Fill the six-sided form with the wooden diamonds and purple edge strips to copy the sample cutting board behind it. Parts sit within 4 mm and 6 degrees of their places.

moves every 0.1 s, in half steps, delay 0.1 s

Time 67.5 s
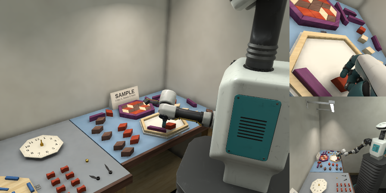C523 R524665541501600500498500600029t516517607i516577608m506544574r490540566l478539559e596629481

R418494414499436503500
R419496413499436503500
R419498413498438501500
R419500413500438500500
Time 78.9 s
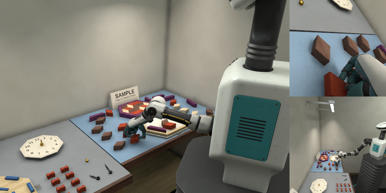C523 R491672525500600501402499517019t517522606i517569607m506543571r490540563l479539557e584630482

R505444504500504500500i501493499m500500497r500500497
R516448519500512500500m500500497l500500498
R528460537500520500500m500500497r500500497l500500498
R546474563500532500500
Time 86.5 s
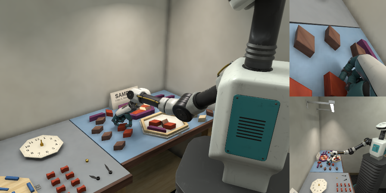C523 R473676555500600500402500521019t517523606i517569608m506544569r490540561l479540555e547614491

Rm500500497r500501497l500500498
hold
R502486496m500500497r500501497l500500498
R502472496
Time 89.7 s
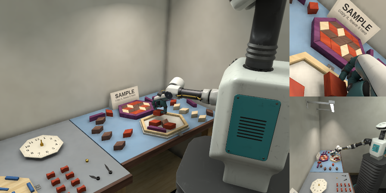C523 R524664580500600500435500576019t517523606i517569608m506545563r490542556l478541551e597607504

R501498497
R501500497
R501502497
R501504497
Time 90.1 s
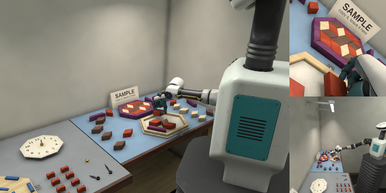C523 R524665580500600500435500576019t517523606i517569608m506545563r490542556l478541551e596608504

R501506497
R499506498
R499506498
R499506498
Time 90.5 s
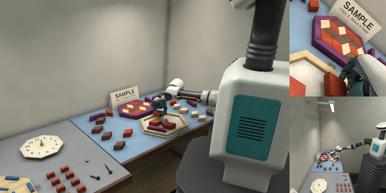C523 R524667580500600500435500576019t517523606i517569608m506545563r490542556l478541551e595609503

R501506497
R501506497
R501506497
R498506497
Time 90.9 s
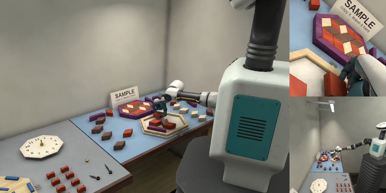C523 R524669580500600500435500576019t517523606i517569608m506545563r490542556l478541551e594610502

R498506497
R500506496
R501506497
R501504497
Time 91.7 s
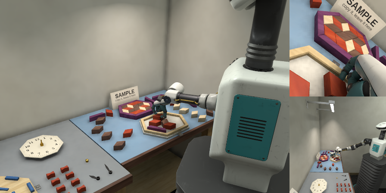C523 R524672580500600500435500576020t517523607i517571608m506545563r490542556l478541551e593612501

Rt497493501i499507499m500499503r500499502l500499502
Rt499495500m500499506l500499504
Rt500498500i500503500m500500507r500499506l500499503
Rt501501499m500500506r500499504l501499505
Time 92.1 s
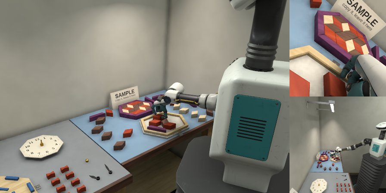C523 R524672580500600500435500576029t516516607i516577607m507544568r490541559l478540554e593612501

R501486497m500500505
R497474495t501500500i500501500m500500504r500500502l501499504
R488468479500496500500t500499500r500500502l500500502
R474470459500492500500l500500502
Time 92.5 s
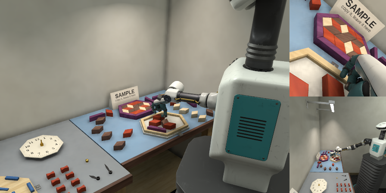C523 R523668579500600500434500576029t516517607i516577608m506544573r490540563l479539559e595610502

R454474432500486500500r500500502
R437480412500480500500r500500502
R427486399500476500500
R424488396500476500500
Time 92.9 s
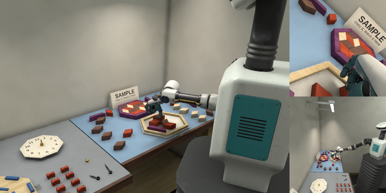C523 R510665560500600500424500565029t516516607i516578608m506544574r490540565l479539560e595614499

R424490396500476500500
R424494394500476500500
R425496395500476500500
R425498395500476500500
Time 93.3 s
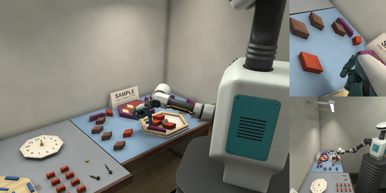C523 R496664542500600501415500553029t516516607i516578608m506544574r490540565l479539560e586625489

R424500396500476500500
R425504395498478501500
R428508401500478500500
R435510408500480500500
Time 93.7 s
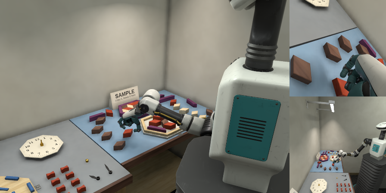C523 R479666519500600501407500537029t516516607i516578608m506544574r490540565l479539560e570634473

R450512430500484500500
R466514450500488500500
R485510474
hold
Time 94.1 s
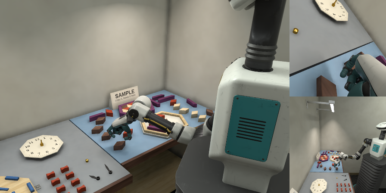C523 R473668510500600500405500530029t516516607i516578608m506544574r490540565l479539560e562637464

hold
hold
hold
R499510498
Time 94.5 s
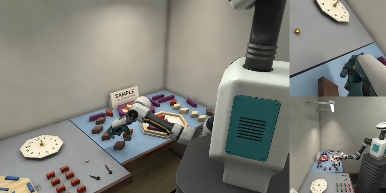C523 R473668510500600500405500530029t516516607i516578608m506544574r490540565l479539560e562637464

R501524497
R501534497498500501500
R502530499t500505500i500495500
R502520499
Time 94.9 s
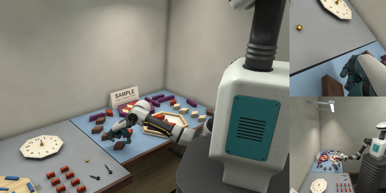C523 R472674510500600500405500531028t516517607i516577608m506544574r490540565l479539560e563637463

R501508497i501495500
R501502497t501503500i501495500
Ri501495500
Ri501495500
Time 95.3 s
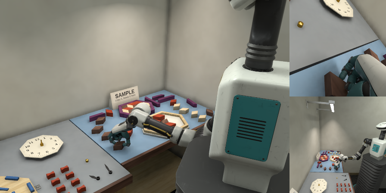C523 R473676510499600500405500531020t517522607i517571608m506544574r490540565l479539560e563637463

Rt500498499i500499499
Rt500501499i500498499m500500499r500500499l500500499
Rt500504499i500496498m500500497r500500497l501500497
R501494497t500506499i501495498
R501480497t500506499i501493498m500500497r500500497
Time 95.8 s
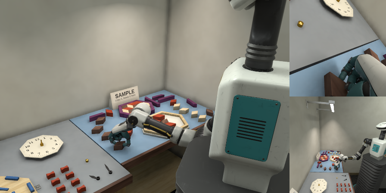C523 R473676510499600500405500531020t517522606i517569607m506544572r490540564l479539558e563637463

R501464497t500506498m500500497r500500497l501500497
R501448497m500500497
R508442498500496500500i501493498m500500497r500500497
R525446495500488500500m500500497r500500497l500500498
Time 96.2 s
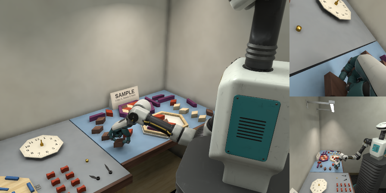C523 R473669510499600500405499530019t517523607i517569608m507544568r491540560l480539555e563637464

R545456494500480500500
R574470492500470500500m500500497r499501498l500500498
R594478491500460500500
R600486488499458498500
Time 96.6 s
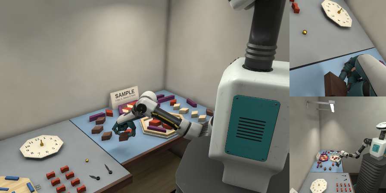C523 R484662509499600500401499514019t517523607i517569608m507544565r490540558l479539553e580634475

R588492488499462498500m500501498r500501499l500501499
R565500488499470498500
R543504491498480501500
R519504493498490501500r500501499l500501499
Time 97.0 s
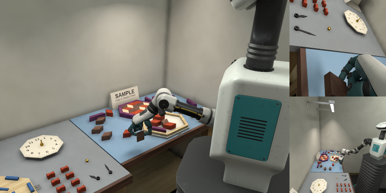C523 R500661508500600501401500490019t517523607i517569608m507545563r490541557l479540552e600623488

R505500497
hold
hold
hold
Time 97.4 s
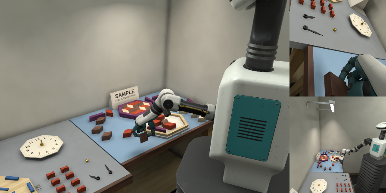C523 R502661507500600500401500487019t517523607i517569608m507545563r490542556l478541551e602622489

hold
R500500500
R498500501
hold
hold
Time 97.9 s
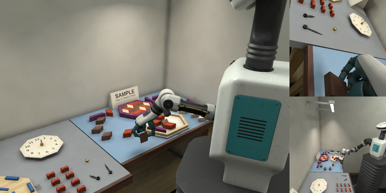C523 R502662508500600500401500487019t517523607i517569608m507545563r490542556l478541551e601622489

hold
B500498500
B500493500
B501486500
B501479499
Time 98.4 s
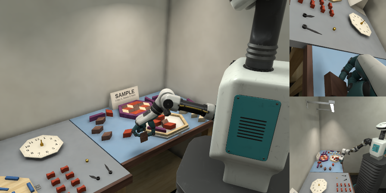C523 R502661509500600500401500487019t517523607i517569608m507545563r490542556l478541551e602621492

B501471499
R501498502 B501464499
B502459500
B502455499
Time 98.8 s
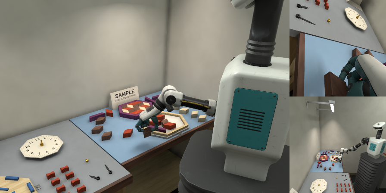C523 R508662524500600500401500488019t517523607i517569608m507545563r490542556l478541551e607621505

B502452499
B502449499
B502448499
B502449499
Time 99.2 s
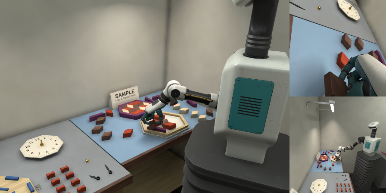C523 R515662543500600500401500488019t517523607i517569608m507545563r490542556l478541551e614621524

B502451499
B502454499
B502457499
B501462499
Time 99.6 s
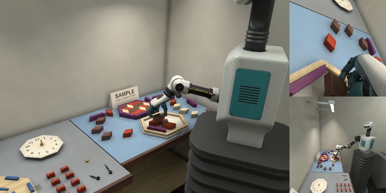C523 R521662561499600500401499488019t517523607i517569608m507545563r490542556l478541551e621622542

B501468499
B501475500
B501482500
B500490500
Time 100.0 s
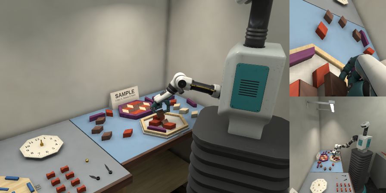C523 R525662572499600500401499488019t517523607i517569608m507545563r490542556l478541551e625622552

hold
hold
hold
hold
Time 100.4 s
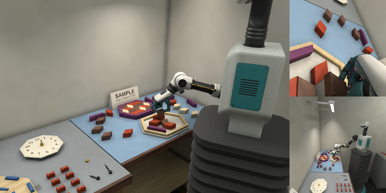C523 R525661572500600500401500488019t517523607i517569608m507545563r490542556l478541551e625622553

hold
hold
hold
hold
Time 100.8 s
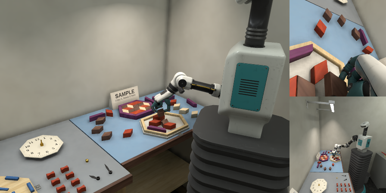C523 R526662573500600500401500488019t517523607i517569608m507545563r490542556l478541551e625621554

hold
R512508497500494500500
R524516498500488500500
R521516497
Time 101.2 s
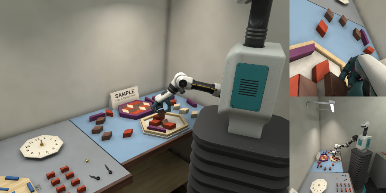C523 R529664573500600500401500483019t517523607i517569608m507545563r490542556l478541551e628619555

R508506498
hold
hold
R498498497
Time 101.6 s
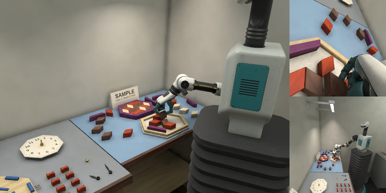C523 R529665572500600500401500483019t517523607i517569608m507545563r490542556l478541551e629618555

hold
hold
R498498497
hold
hold
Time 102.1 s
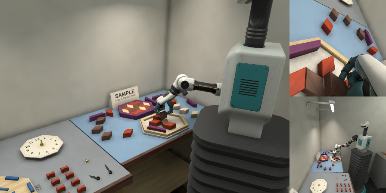C523 R529665572500600500401500483019t517523607i517569608m507545563r490542556l478541551e629619555

hold
R499498498
R501498502
R501502502
R500506500
R499508498
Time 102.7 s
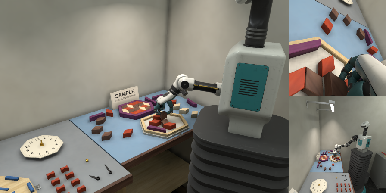C523 R529665573500600500401500483019t517523607i517569608m507545563r490542556l478541551e629619555

R499508498
R499508498500498500500
R499510498
R499510498
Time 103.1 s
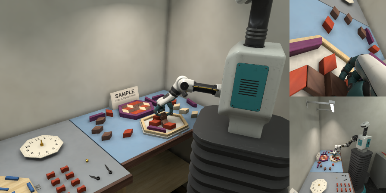C523 R529668573500600500402499482019t517523607i517569608m507545563r490542556l478541551e629620554

R499510498
R499508498
R499508498
R499508498
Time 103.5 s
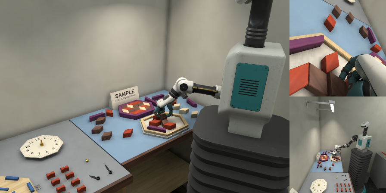C523 R530670573500600500402499482019t517523607i517569608m507545563r490542556l478541551e628622552

R499510498
R498508497
R498506497
R499502498t500502499i501496498
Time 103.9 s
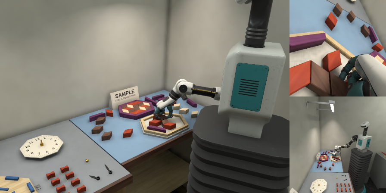C523 R529672573500600500402499482019t517523607i517569608m507545563r490542556l478541551e627623550

Rt499500500i500499500
R499500498t500498500i500502500
Rt499495500i499504500
Rt498493501i499507500m500499503r500499502l500499501
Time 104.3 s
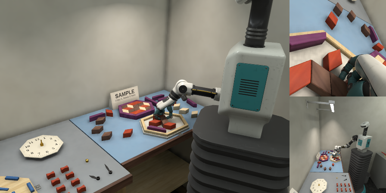C523 R529673573500600500402499482021t516522607i517571608m507545563r490542556l478541551e627623550

Rt499495500i499506499m500499507r500497503l501498503
Rt500499500m500498507r500499506l501499505
R499494498t501501499i500500499m500499507r500499504
R501482497m500500505r500500503l500500503
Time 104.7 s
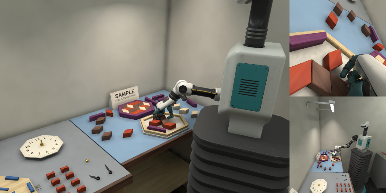C523 R529673573500600500402499482028t515517607i516577607m507543570r490540561l479539555e627623550

R499470498500498500500t501499500i500500501r500500502
R504466507502490499500t500499500i500501500r500500502l500500502
R509470520502478499500i500501500m500500501r500500502
R521476536500460500500r500500502l500500502
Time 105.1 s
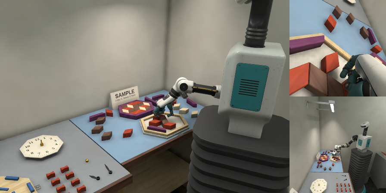C523 R530668574500600500402500478029t516516607i516577608m507544573r490540563l479539557e629617557

R532480551500446500500r500500502
R541486559500440500500
R551488563500438500500r500500501l500500501
R559492563500438500500
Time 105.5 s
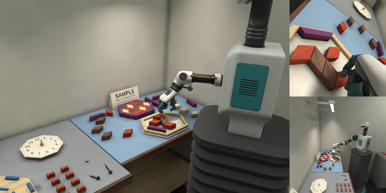C523 R537665584500600501417500444029t516516607i516577607m507543574r490540565l478539559e627604568

R568494565500438500500
R573498562500438500500
R576502562499436498500
R574506559499438498500
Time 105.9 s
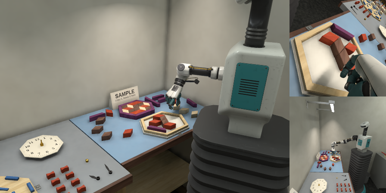C523 R551664598499600501449500414029t516516607i516577607m507543574r490540566l478539560e621602572

R566512550501444497500
R551516535501458497500
R533516520501470497500
R517510509501484497500
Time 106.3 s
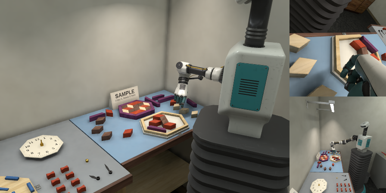C523 R564668608498600499484499401029t516516607i516577607m507543574r490540566l478539560e612605571

hold
hold
hold
hold
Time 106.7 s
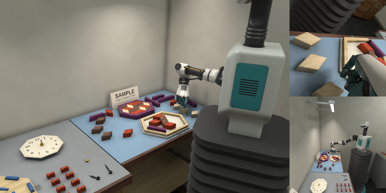C523 R565669609499600500486500401029t516516607i516577607m507543574r490540566l478539560e611606571

hold
hold
R501494497
hold
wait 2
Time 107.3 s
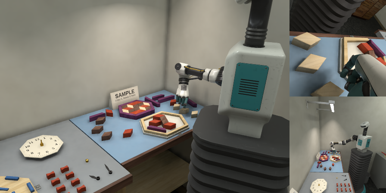C523 R565668609500600500486500401029t516516607i516577607m507543574r490540566l478539560e611606571

R501510497
R501524497
R498530497
R499526498t501505499i501495500
